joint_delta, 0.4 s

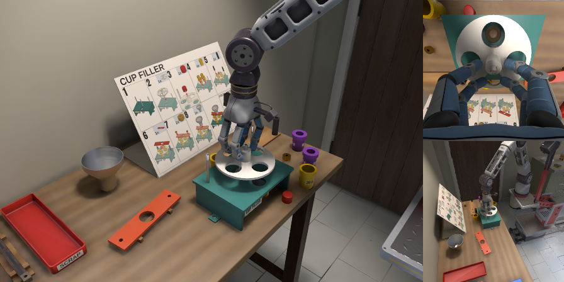R joints -27 25 107 0 47 -64, 759 238 148, 1 0 -100, -3 100 0, 36, tips 19 -26 147, 18 26 146, -18 20 145, -18 -20 145. Torso joints 374. Base. Camera 305 836 657, 57 -62 -55, -74 -68 -1

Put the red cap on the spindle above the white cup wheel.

R500473492500535500501t500499500i500501500m500505501r500495502 B500500500
